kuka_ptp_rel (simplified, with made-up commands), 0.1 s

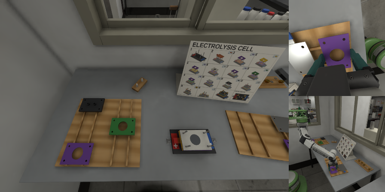R joints 99 90 -122 67 -76 61 -121, 552 -523 29, 0 0 -100, -99 10 0, 83. Torso joints 474. Base. Camera 511 197 530, 52 2 -85, 3 -100 0

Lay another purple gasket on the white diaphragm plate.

PTP_REL {A1 0.33, A2 0.93, A3 0.34, A4 0.99, A5 0.26, A6 0.47, A7 0.39}
GRIP(73.5)
